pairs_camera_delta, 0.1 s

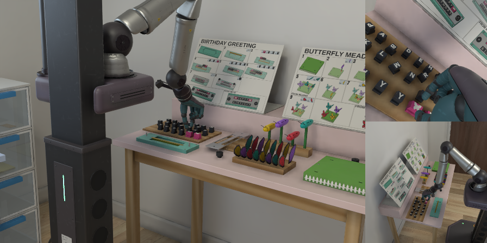R 27 13 1927, -1 96 27, 58 -22 79, 10, tips 15 29 124, 16 64 125, 6 44 75, -10 40 66, -22 39 59. Base. Camera 589, 2 -96 -27

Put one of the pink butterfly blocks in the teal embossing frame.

position x=+0 y=+18 z=+5 rotation rx=+0.2 ry=+0.4 rz=-0.1 grip=+1 thumb thumb_x=+0 thumb_y=+0 thumb_z=+0 index index_x=+0 index_y=+0 index_z=+0 middle middle_x=+0 middle_y=+0 middle_z=+0 ring ring_x=+0 ring_y=+0 ring_z=+0 little little_x=+0 little_y=+0 little_z=+0 | base forward=+0 left=+0 turn_left=+0.0
